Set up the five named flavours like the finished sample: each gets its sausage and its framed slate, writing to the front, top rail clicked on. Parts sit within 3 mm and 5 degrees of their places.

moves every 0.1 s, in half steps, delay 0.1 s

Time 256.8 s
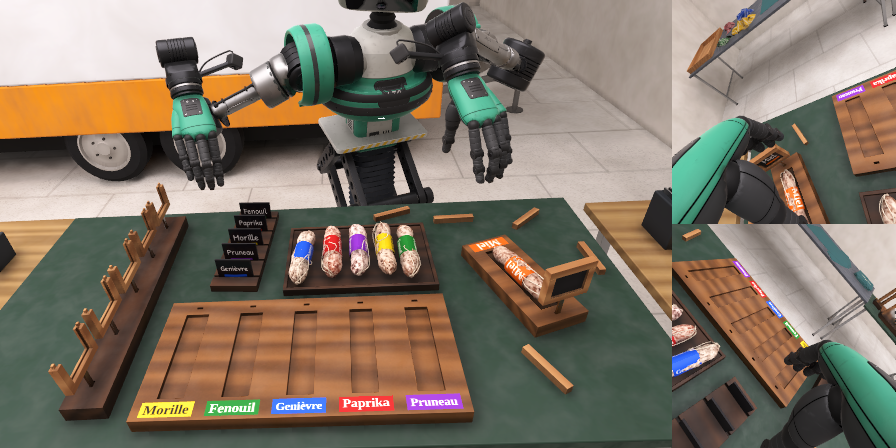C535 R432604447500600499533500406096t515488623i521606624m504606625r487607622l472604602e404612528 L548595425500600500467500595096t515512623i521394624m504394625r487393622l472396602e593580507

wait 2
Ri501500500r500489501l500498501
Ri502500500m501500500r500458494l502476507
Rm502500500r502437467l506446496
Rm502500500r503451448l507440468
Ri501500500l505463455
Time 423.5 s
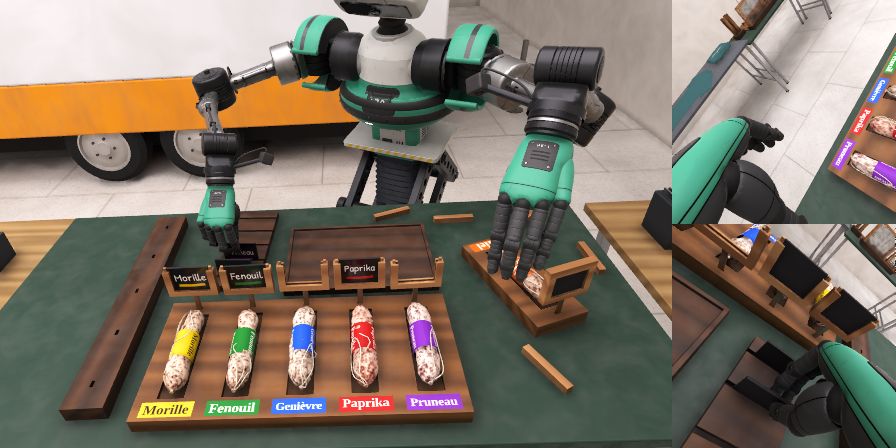C535 R436654448503600504496505400001t515537625i524554626m506554625r490540566l479539560e411600552 L550595368500600500549500587096t515512623i521394624m504394625r487393622l472396602e604587450

Rt502517493m499493496r500500497
Ri498491496r500500497l501501497
Rr500500497
Rr500500497l500500498
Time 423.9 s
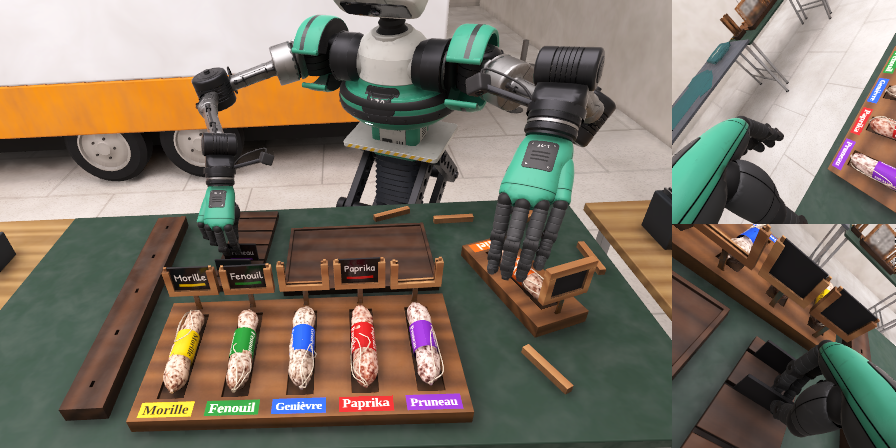C535 R436654448503600504496505400000t515539624i524553625m506554625r490540562l479540556e411600552 L550595368500600500549500587096t515512623i521394624m504394625r487393622l472396602e604587450

Rr500500497l500500498
hold
R500486500r500501497l500501498
R502466499e498482497
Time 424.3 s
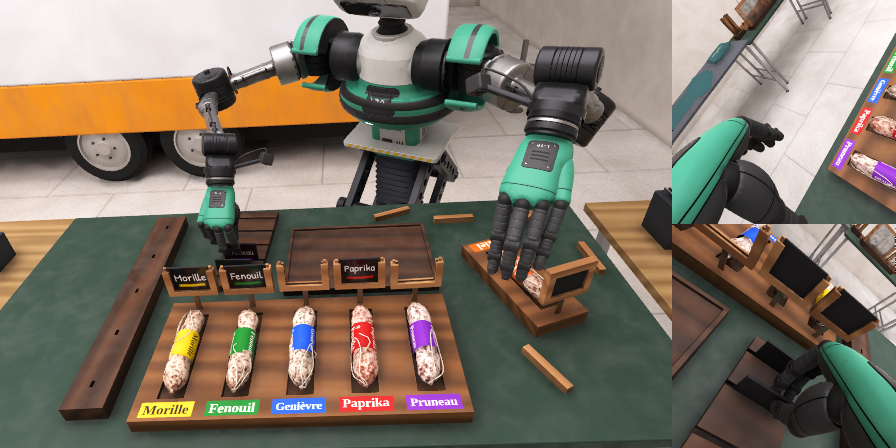C535 R436654448503600505496505400000t515539624i525553625m506553625r490540558l479540553e411600552 L550595368500600500549500587096t515512623i521394624m504394625r487393622l472396602e604587450

R520448490e500476486
R549446477r499501499l500501499
R579450465500498500500
R594454458498498501500
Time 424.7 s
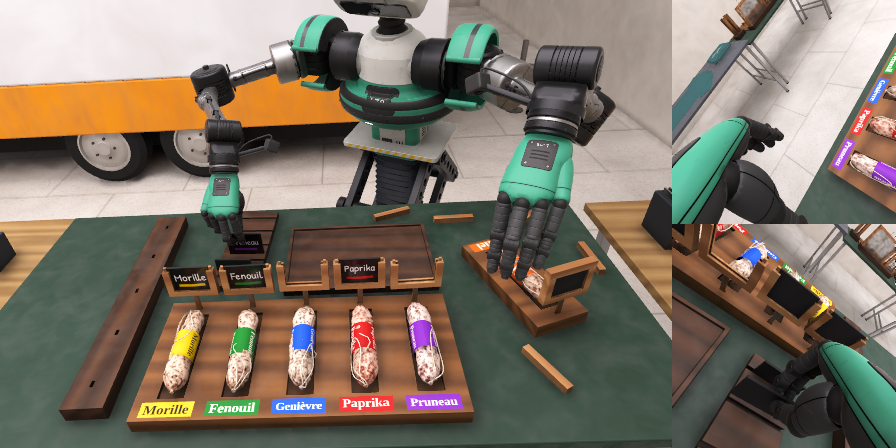C535 R444644444503600504497504400000t515539624i524553625m506554625r490542556l478541552e413596546 L550595368500600500549500587096t515512623i521394624m504394625r487393622l472396602e604586450

R600456457r500502499
R600458457497498499500e535484431
R600456457497498499500e541480430
R600456457496498500500e545478432
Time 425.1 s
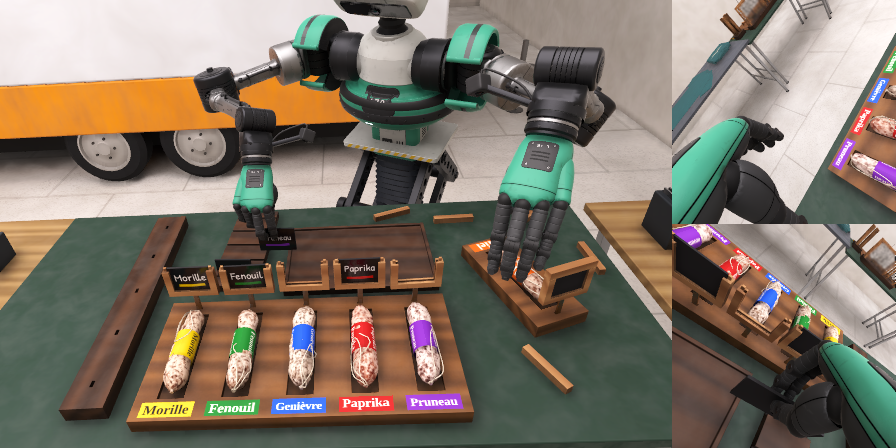C535 R464635435503600503498503400000t515539624i524553625m506554625r490543556l478542551e420593532 L550595368500600500549500587096t515512623i521394624m504394625r487393622l472396602e604586450

R600458457
R600460457497498499500
R600458457497498499500
R601458458496498500500
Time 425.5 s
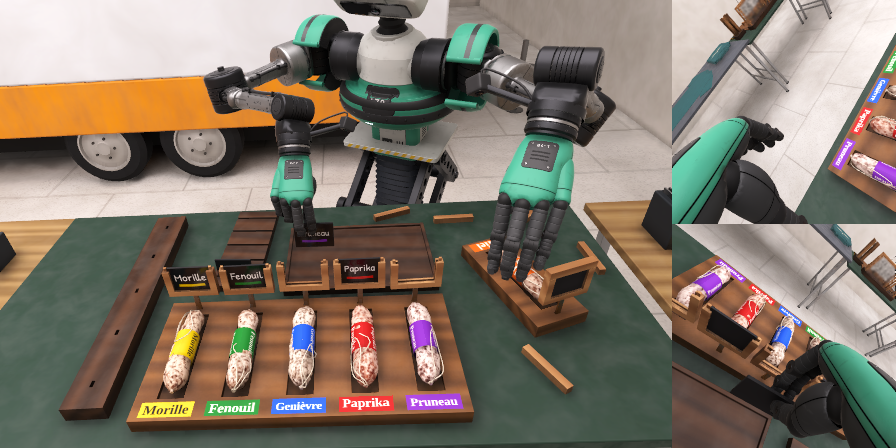C535 R485627426503600502500502400000t515539624i524553625m506554625r490543556l478542551e432590518 L550595368500600500549500587096t515512623i521394624m504394625r487393622l472396602e604586450

R601456458e575470442
R601456458e582466447
R600456457497498499500i497490497e586464453
R600456457496498500500e592450459
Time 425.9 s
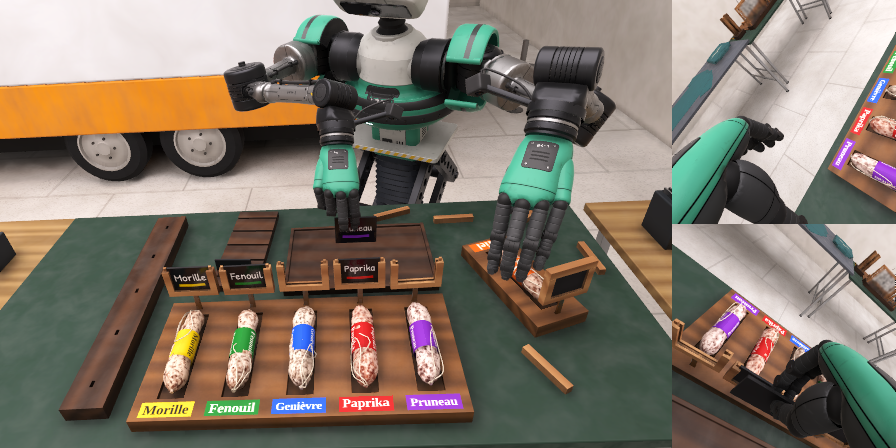C535 R505619417503600501501501400000t515539624i524553625m506554625r490543556l478542551e448583506 L550595368500600500549500587096t515512623i521394624m504394625r487393622l472396602e604586450

R600464457496498500500e598440468
R599474458496498500500e605440475
R581500464494498499500e587468484
R547532478
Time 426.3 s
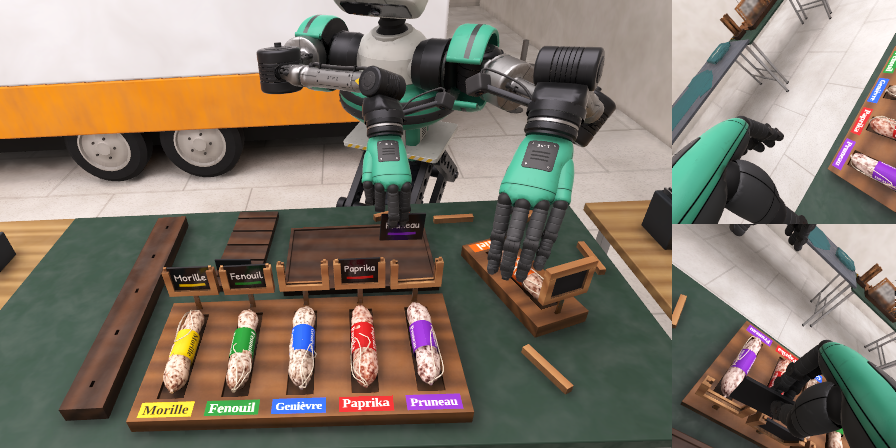C535 R524614409503600499502499400000t515539624i524552626m506554625r490543556l478542551e468573501 L550595368500600500549500587096t515512623i521394624m504394625r487393622l472396602e604586450

R517544489
R501528497
hold
hold
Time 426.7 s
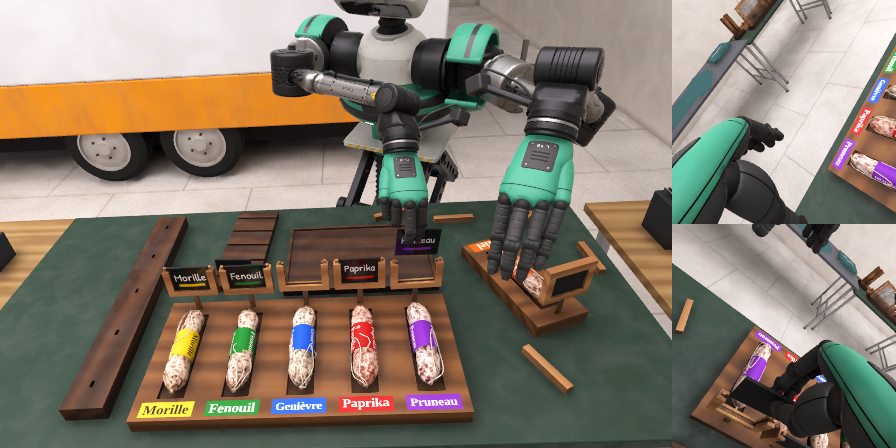C535 R527620408503600498502498400000t515539624i524552626m506554625r490543556l478542551e470576500 L550595368500600500549500587096t515512623i521394624m504394625r487393622l472396602e604586450

hold
R501506502498500497500
R498514501497502492500
R496520500496502490500
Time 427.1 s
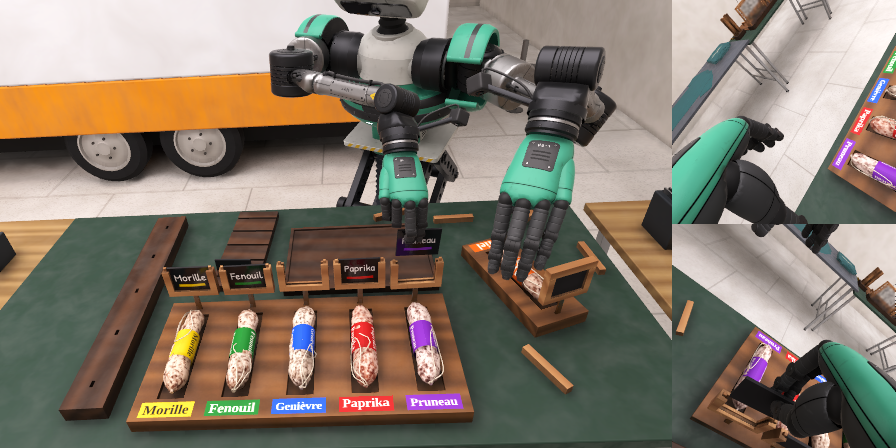C535 R527621408506600497502497400000t515539624i524552626m506554625r490543556l478542551e469577500 L550595368500600500549500587096t515512623i521394624m504394625r487393622l472396602e604586450

R497518499496502493500
R498518501498502497500
R501514502t502516494i497490495
R501508502
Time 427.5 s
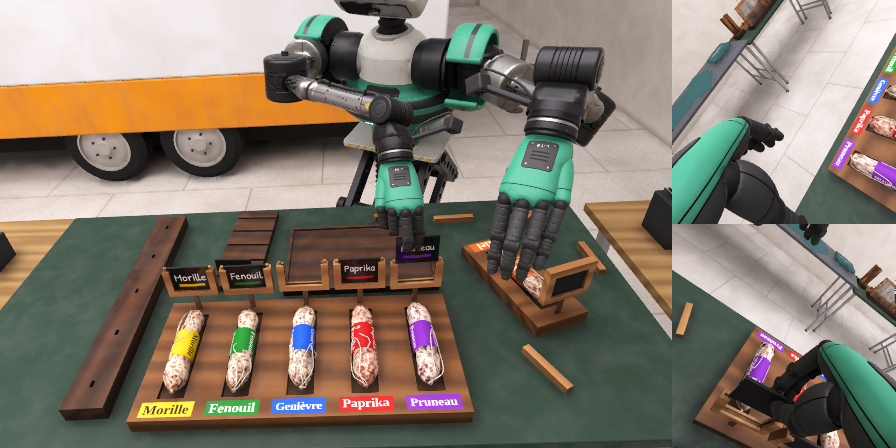C535 R527625408509599495500495400000t515539624i524552626m506554625r490543556l478542551e466579501 L550595368500600500549500587096t515512623i521394624m504394625r487393622l472396602e604586450

hold
R500500500
hold
hold
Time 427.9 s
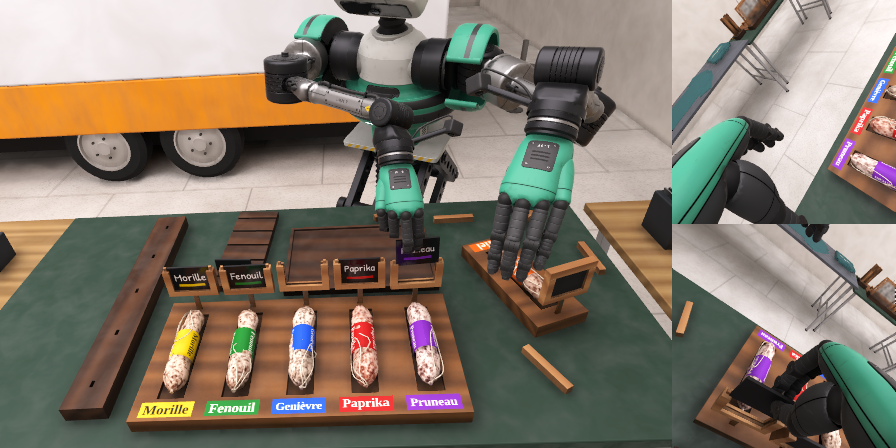C535 R527625408509599495500495400000t515539624i523552625m506554625r490543556l478542551e466579501 L550595368500600500549500587096t515512623i521394624m504394625r487393622l472396602e604586450

hold
R501514502501500502500
R501528502502502503500
R500542504499504503500
R501542506495504503500
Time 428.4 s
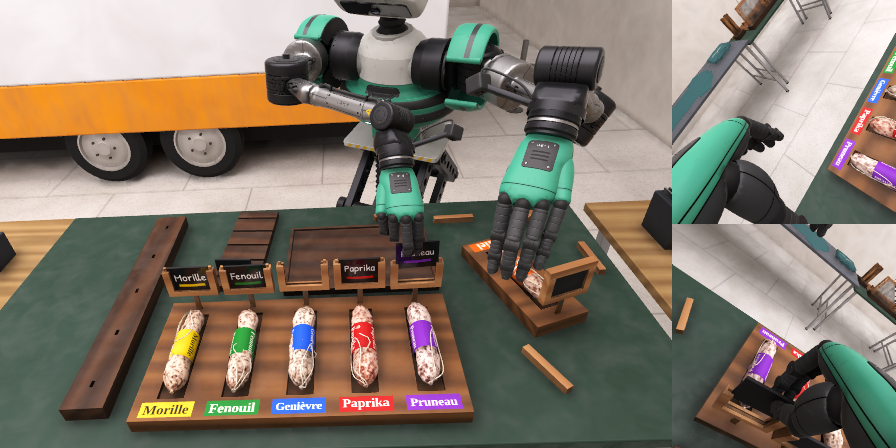C535 R527629408508600496500496400000t515539624i523552625m506554625r490543556l478542551e467581500 L550595368500600500549500587096t515512623i521394624m504394625r487393622l472396602e604586450

R500538507
R501526506497502502500t502512496i498492497m500495498e494524501
R499514503t501504499i499497499m500498499
Rt500499500i500501500m500501500
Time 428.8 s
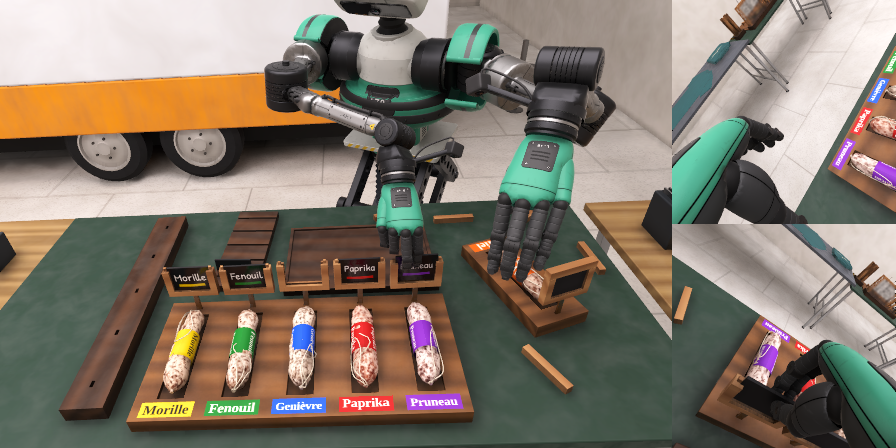C535 R527636409506600493498493400000t515539624i523553625m506554625r490543556l478542551e466585500 L550595368500600500549500587096t515512623i521394624m504394625r487393622l472396602e604587450

Rt500499500i500501500m500501500
Rt500499500i500502500m500502500
Rt500498500i500502500m500502500
Rt500495500i500507500m500505500r500499501l500499501
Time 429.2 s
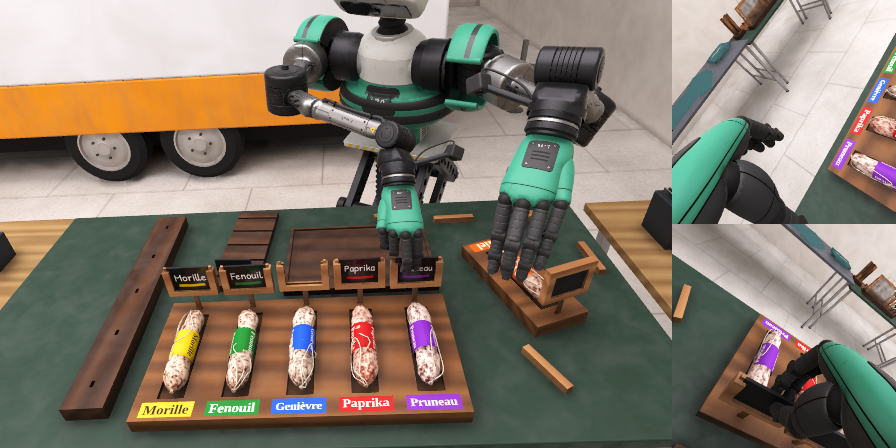C535 R527636409506600493498493400004t514537624i523555626m506556625r490543556l478542551e466585500 L550595368500600500549500587096t515512623i521394624m504394625r487393622l472396602e604586450

Ri500507500m500505500r500499502l500498504
Rm500504500r500498506l500499503
Rr500499504l501498503
Rm500501500r500497504l501499504
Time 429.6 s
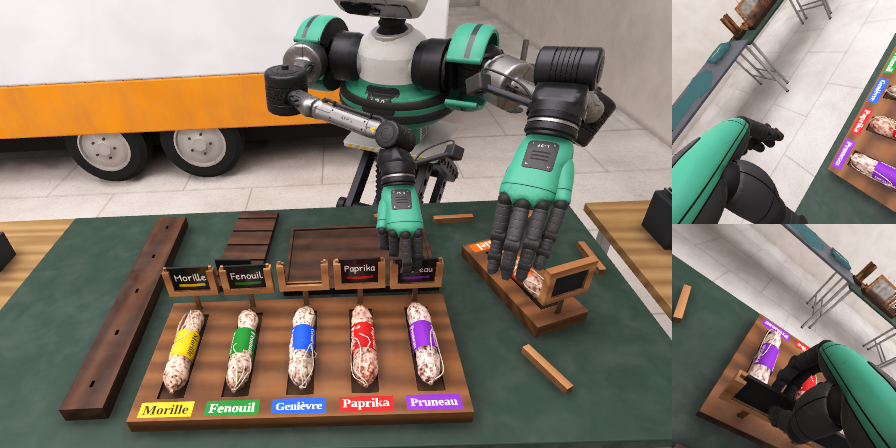C535 R527636409506600493498493400014t514532624i523562626m506561625r490541560l478540554e466585500 L550595368500600500549500587096t515512623i521394624m504394625r487393622l472396602e604586450

Rr500498504
Rl500501503
Rl500500502
Rr500501501
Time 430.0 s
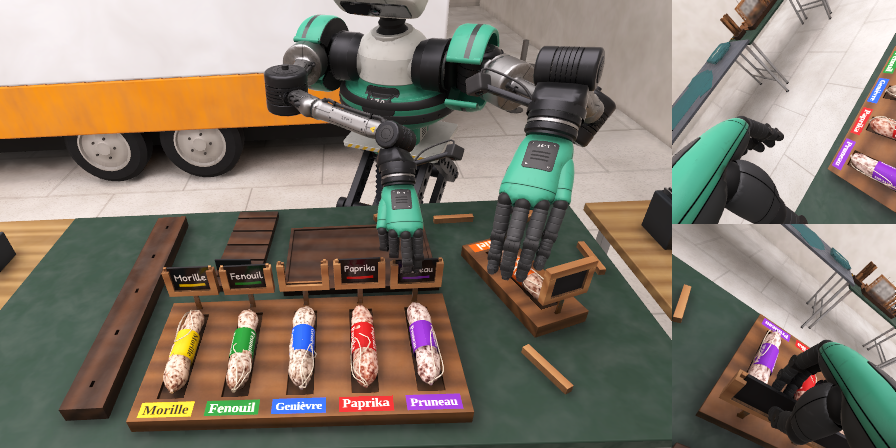C535 R527636409506600493498493400015t515532624i523562626m506562625r490539565l478539559e466585500 L550595368500600500549500587096t515512623i521394624m504394625r487393622l472396602e604586450

Rr500501501
R501486502t500497500i500502500m500502500r500501501
R501460502
R481442507t501496500i500504500m500504500
R447442517
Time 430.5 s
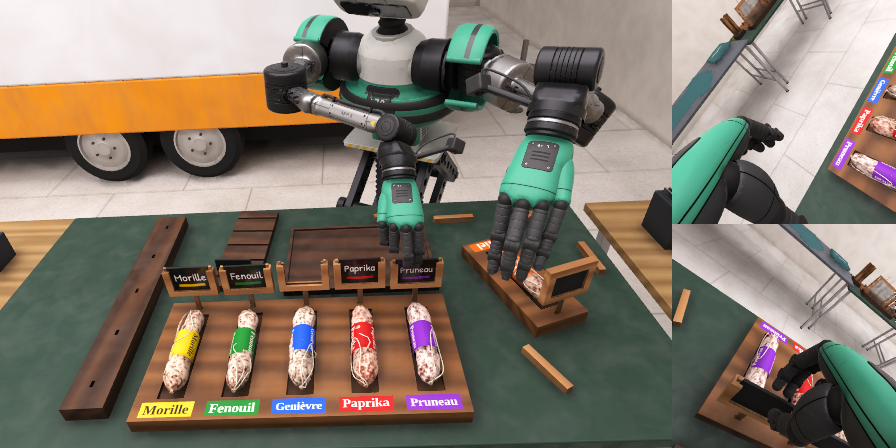C535 R526630410506600493498493400021t515529624i523564626m506564625r490540566l478539560e465583501 L550595368500600500549500587096t515512623i521394624m504394625r487393622l472396602e604586450

R412454524503502501500
R395466528e412478533
R390480531504502502500
R390494531504502502500
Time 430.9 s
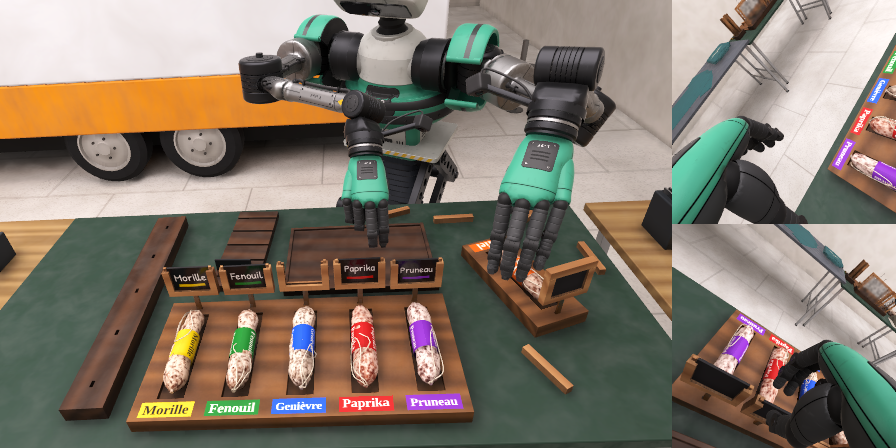C535 R507623414505600493497494400024t515527624i523566626m506566625r490540566l478539560e448579507 L550595368500600500549500587096t515512623i521394624m504394625r487393622l472396602e604586450

R391512532
R391524530504500502500
R391532530504500502500e435514547
R393534529506502501500e440512551
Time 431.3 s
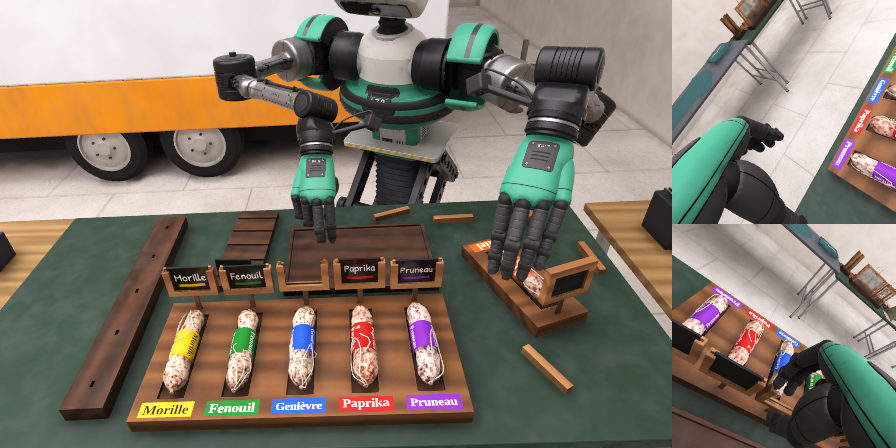C535 R485627420503600495496495400024t515527624i523566626m506566625r490540566l478539560e433582517 L550595368500600500549500587096t515512623i521394624m504394625r487393622l472396602e604586450

R391534530e444514554
R394532530504502502500e450516552
R393532529e454514555
R394534530504500502500e458516554
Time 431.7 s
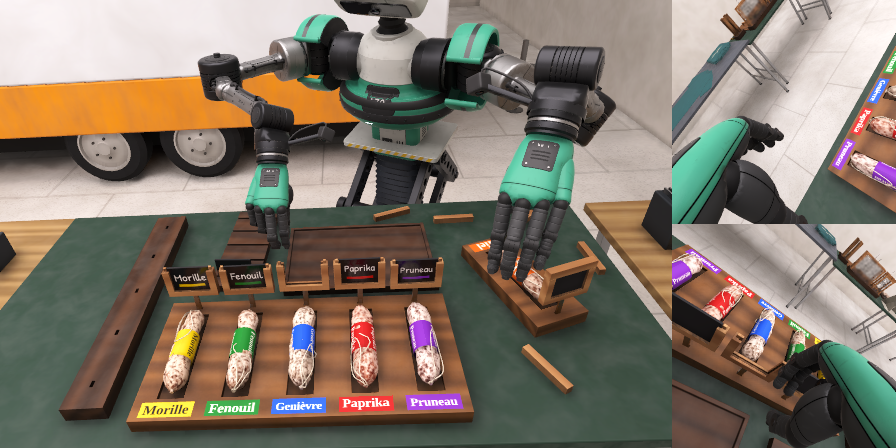C535 R463634426502600497495498400024t515527624i523566626m506566625r490540566l478539560e422585527 L550595368500600500549500587096t515512623i521394624m504394625r487393622l472396602e604587450

R393534529504502502500e464514553
R394534530e468514551
R402530528e474512545
R418526523503502501500
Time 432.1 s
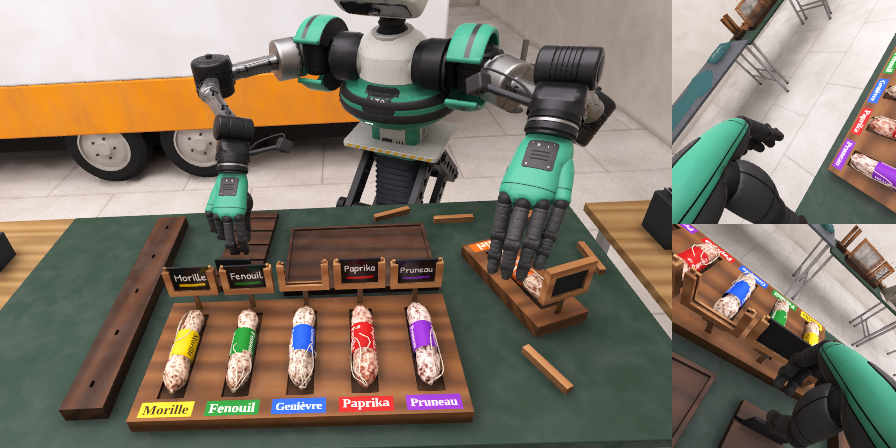C535 R442641432501600499494499400024t515527624i523566626m506566625r490540566l478539560e416588538 L550596368500600500549500587096t515512623i521394624m504394625r487393622l472396602e604587450

R446514515
R476508508501500502500
R494502501
hold
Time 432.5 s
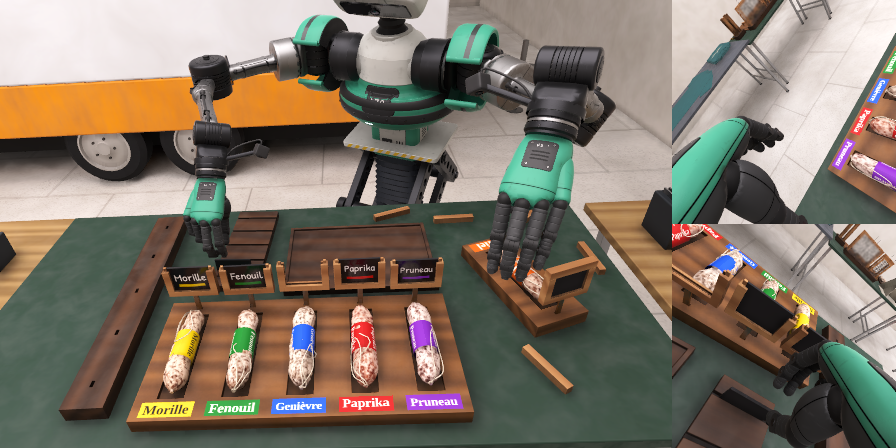C535 R435643434500600500493500400024t515527624i523566626m506566625r490540566l478539560e414588541 L550595368500600500549500587096t515512623i521394624m504394625r487393622l472396602e604586450

hold
R502506499508498497500t500503500i500497500m500498500
R504516500517498497500i500498500m500499500
R504532500517498497500t500508498i500496499m500497499r500500499l501500499
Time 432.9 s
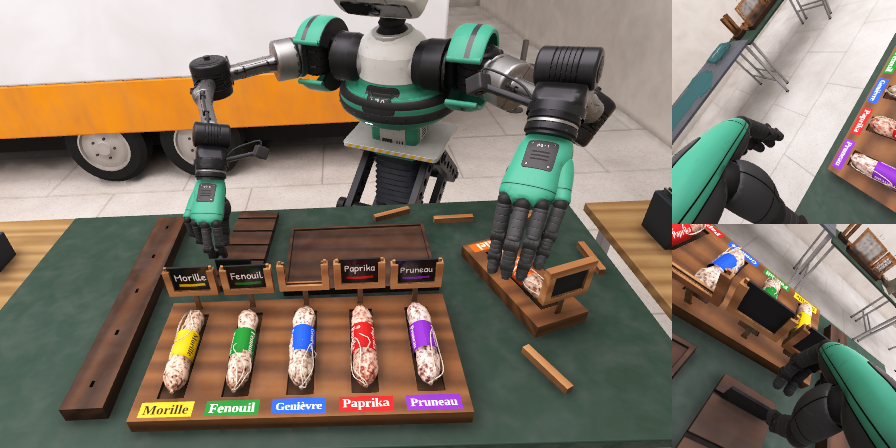C535 R435644434501600505494505400020t515529624i523565626m506565625r490540566l478539560e415589538 L550595368500600500549500587096t515512623i521394624m504394625r487393622l472396602e604586450

R502546499511498498500t499500500i500499500m501500500r500500501l501500500
R500548500504498500500t500504499i500497499m500498499r500500499l500500499
R500540500t500498501i500499500m500499501r500500501l500500501
R500522500500500500500t500501500i500499500m500499500l500501500
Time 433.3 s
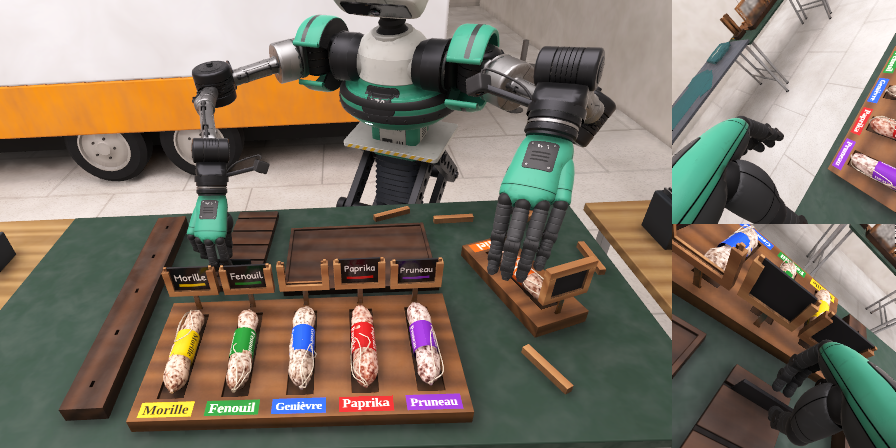C535 R436653434502599510496510401015t515533623i523562625m506563625r490540565l479539559e417592536 L550595368500600500549500587096t515512623i521394624m504394625r487393622l472396602e604587450

Rt501507498i500496499m500496499r500500498l500501498
Rt500501500i500501500m500499500r499500500l501500500
Rt500504499i500498499m500498499r500500499l500500499
Rt499499502i500498501m500498501r500500501l500499501
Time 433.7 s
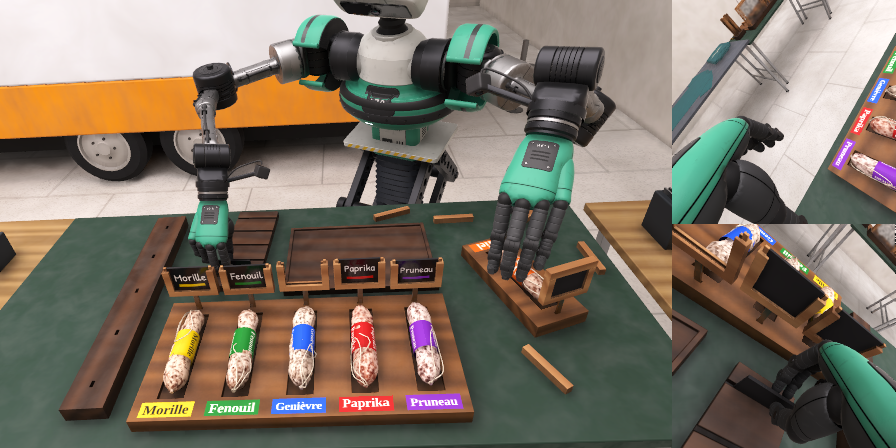C535 R436654434502599510495510401010t516536623i523561624m506561624r490540565l479539559e417593536 L550595368500600500549500587096t515512623i521394624m504394625r487393622l472396602e604586450

Ri500498501m500497501l500500501
Rt500501501i500497501m500497501r500500501
Rt500504500i500495500m500495500
Rt500505500i500494500m500495500
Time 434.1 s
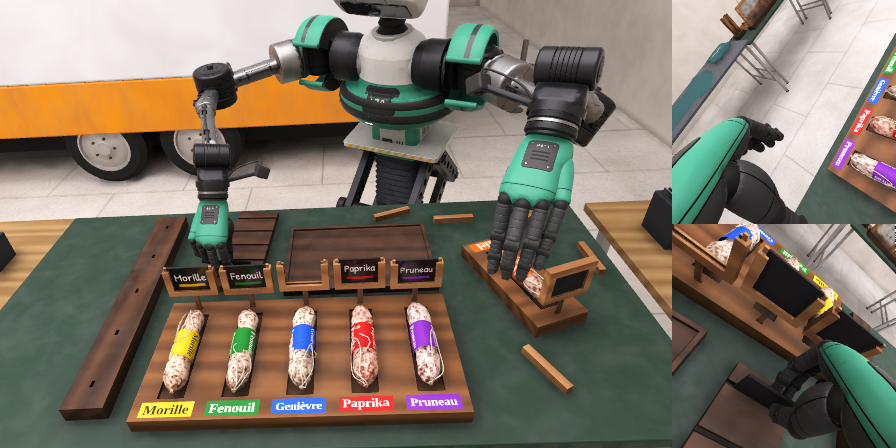C535 R436654434502599510495510401005t515537624i524557626m506557625r490540566l479539559e417593536 L550595368500600500549500587096t515512623i521394624m504394625r487393622l472396602e604586450

Rt500504500i500494500m500495500
Rt500501500i500498500m500499500
Rt501508497i499497498m500497498r500500499l500500499
Rt501515494i498494497m499495497r500500497l500500497
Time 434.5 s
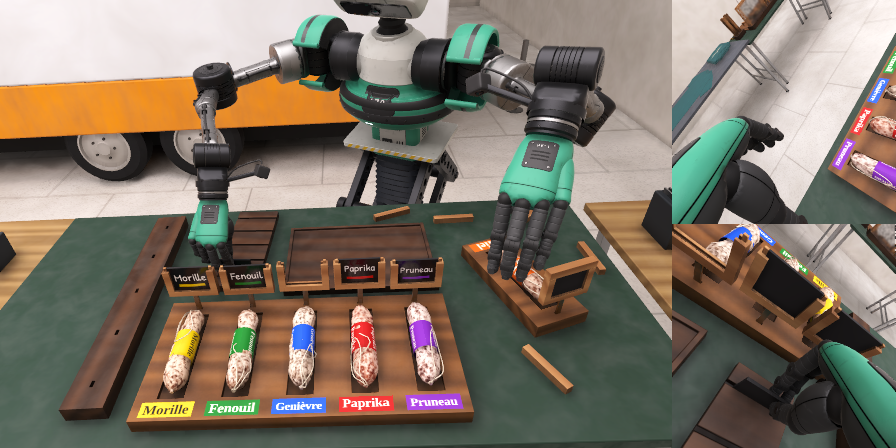C535 R435654434502599510495510401001t515538625i524554626m506554626r490540566l479539559e417593536 L550595368500600500549500587096t515512623i521394624m504394625r487393622l472396602e604587450

Rt502518493i498492496m499493496l501500497
Rr500500497
R501500502i498491497m500492496r500500497l501501498
Ri498491497l501501498
Rr500500497l500500498
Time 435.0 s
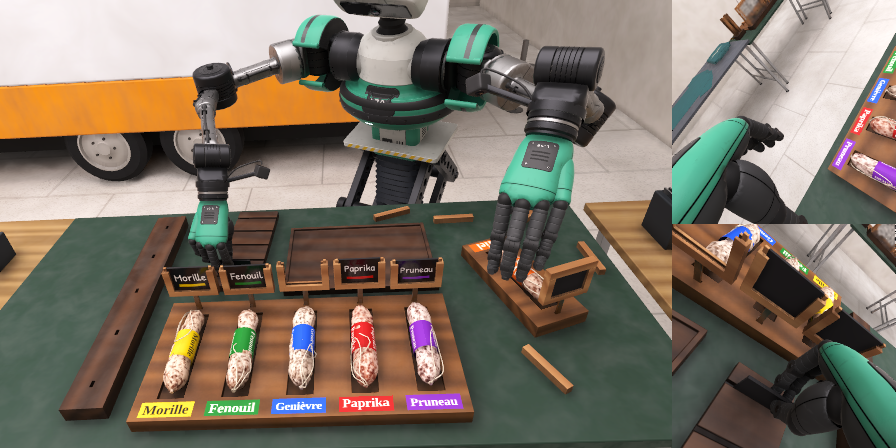C535 R436654434502599510495510401000t515540624i523554626m506554625r490540561l479540556e417593536 L550595368500600500549500587096t515512623i521394624m504394625r487393622l472396602e604586450

Rl500500498
Rr500501497l500500498
R500496500
R501476497r500501498l500501498
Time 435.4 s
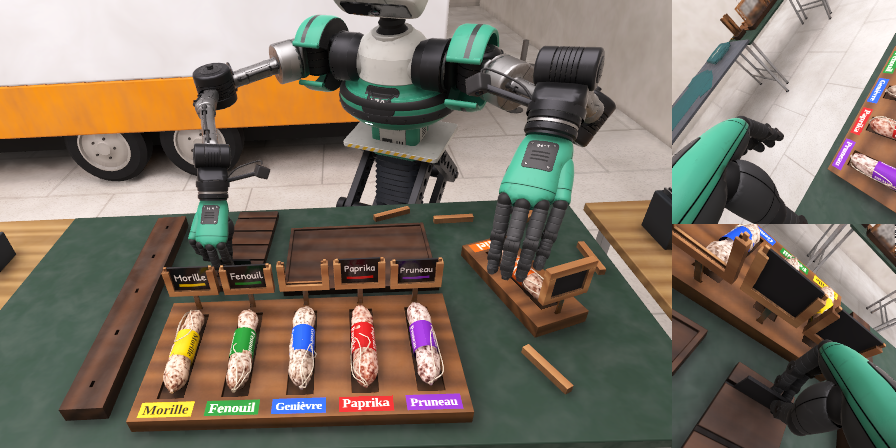C535 R436654434502599510495510401000t515540624i523554626m507554625r490541558l479540553e417593536 L550595368500600500549500587096t515512623i521394624m504394625r487393622l472396602e604587450

R506452494e501476494
R526432481497500499500e507468484
R551422468494498501500r499501499l500501499e515466472
R571418458493498500500e525470461
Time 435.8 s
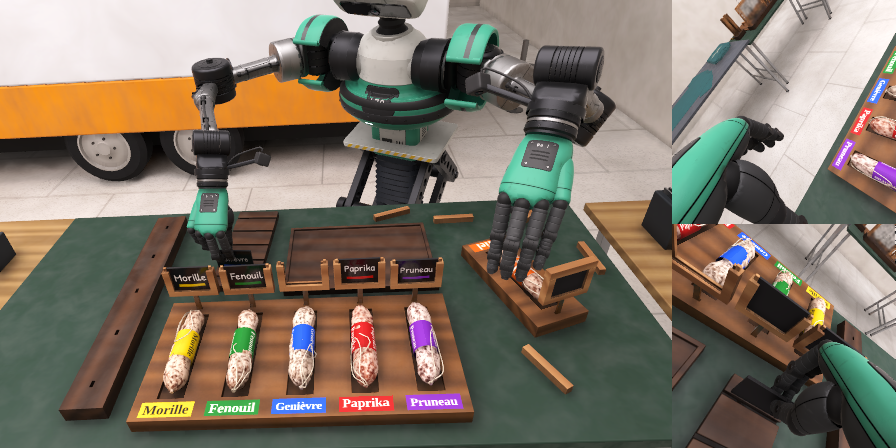C535 R440643430502600508496508400000t515540624i523554626m507554625r490541557l478541551e418588533 L550595368500600500549500587096t515512623i521394624m504394625r487393622l472396602e604587450

R576416455490498499500e529468459
R576420455490498499500r500502499
R576420455490498499500
R578418454490498499500
